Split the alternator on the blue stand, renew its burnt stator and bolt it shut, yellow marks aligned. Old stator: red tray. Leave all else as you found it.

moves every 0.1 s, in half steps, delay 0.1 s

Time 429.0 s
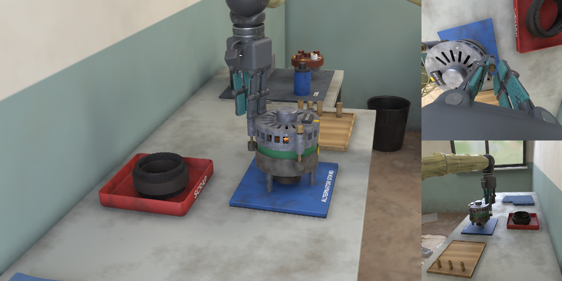C525 R515595498500600500426500568020e600536583

R501500498500396500500
R501500498501394498500e491528504
R500498500500394500500
R500500500500396500500
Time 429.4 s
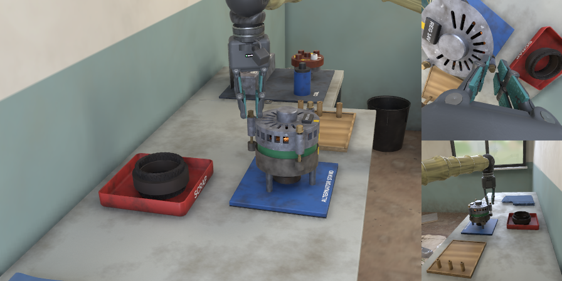C525 R515595498500600500400500494020e598541584

R500500500500396500500
R501500498500394500500
R501500498500394500500
R501498498500398500500
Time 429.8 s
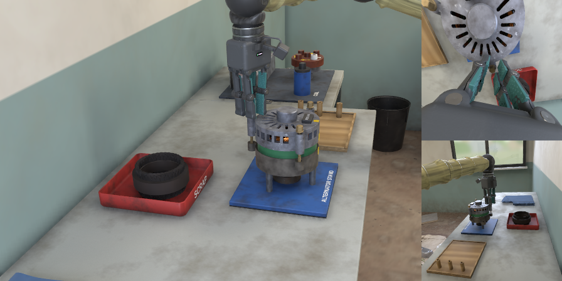C525 R515595498500600500434500425020e597546585

R500500500502400501500e493522501
R500500500502400501500
R500500500500408500500
R501498498500426500500
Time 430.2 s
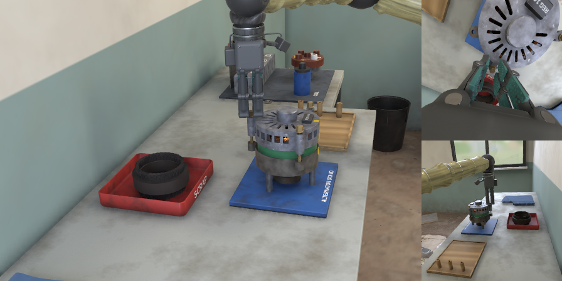C525 R515595498500600500495500400020e596550586

R501500498501450498500
R501500498500476500500
hold
R500498500500500500500
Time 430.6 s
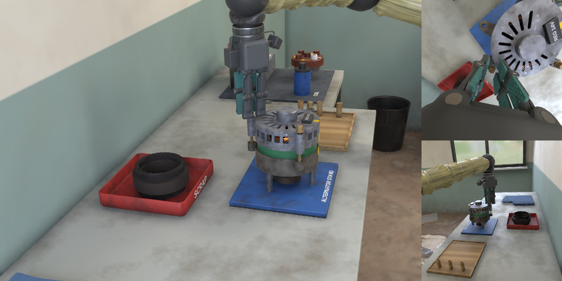C525 R515595498500600500534500406020e596551586

R500498500500500500480
hold
hold
hold
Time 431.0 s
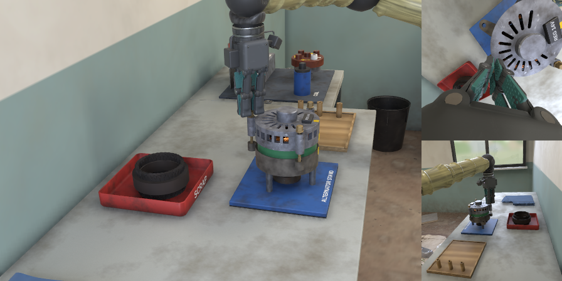C525 R515595498500600500534500406004e595551586

R502498501501506498500
R502498501501540498500
R502498501502578501500
R502500501502596501500e503488499
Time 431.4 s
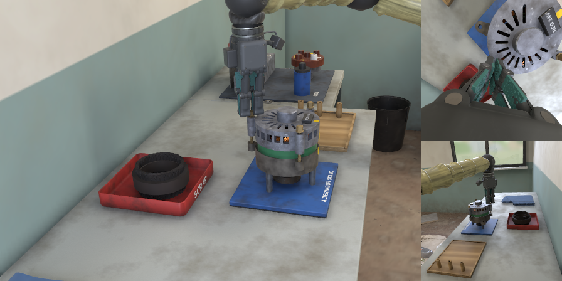C525 R515595498500600500515500401003e596551586

R502500501500602500500
R502500501500604500500
R502500501500604500500
R502500501501606498500
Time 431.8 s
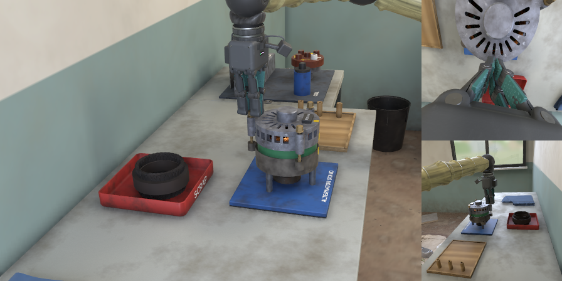C525 R515595498500600500443500418003e596548585

R502500501501608498500
R502500501500606500500e505484498
R502500501500606500500
R502500501500608500500
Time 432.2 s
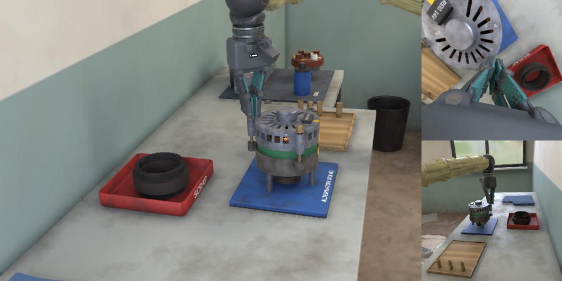C525 R515595498500600500401500483003e598543584

R502500501500608500500
R502500501500606500500
R502500501500606500500
R502500501500608500500e505480494
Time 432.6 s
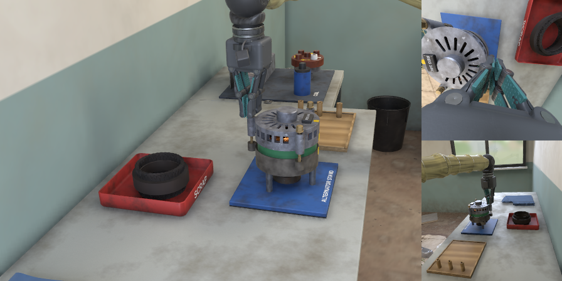C525 R515595498500600500419500559003e599538583

R502500501500608500500
R502500501500608500500
R502500501500608500500
R502500501501606498500
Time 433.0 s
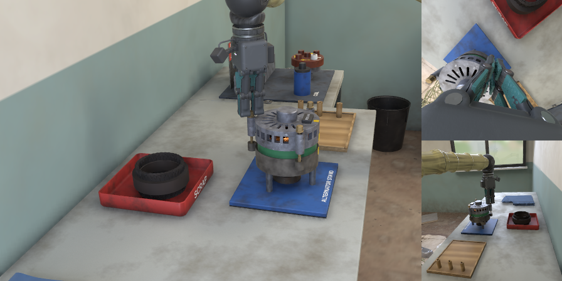C525 R515595498500600500476500597003e601533582

R502500501501606498500
R502500501500606500500
R502500501502608501500e507474486
R502500501503608499500
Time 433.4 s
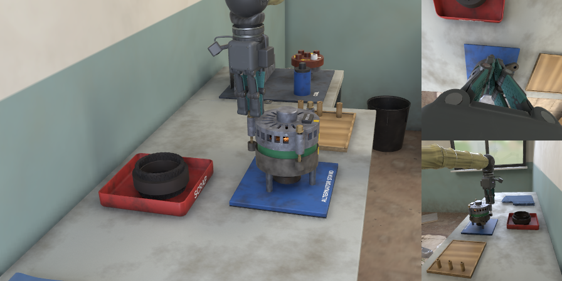C525 R515595498500600499561501579003e603527579

R502500501501608498500
R502500501500608500500
R502500501500594500500
R502500501501574498500
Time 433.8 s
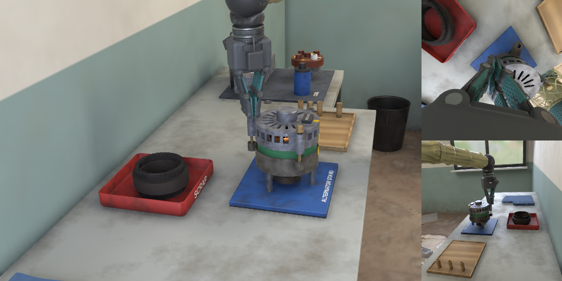C525 R515595498500600500599500513003e605520575

R502500501501550498500
R502500501500524500500
hold
hold
